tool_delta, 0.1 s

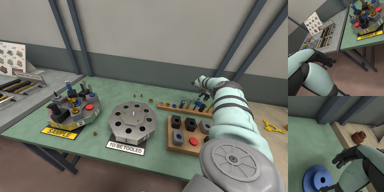R 513 467 603, 0 100 0, 98 0 22, 51, tips 13 8 104, 20 71 105, 5 71 106. L -387 166 -115, 0 100 0, 58 0 -81, 81, tips 13 10 103, 18 -89 104, 3 -90 105. Base. Head -36 31. Camera 1368, 5 61 79, 100 -8 0

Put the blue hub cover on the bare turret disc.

R500500501500500500499t500500500i500500500m500500500 L500500500 B500500500
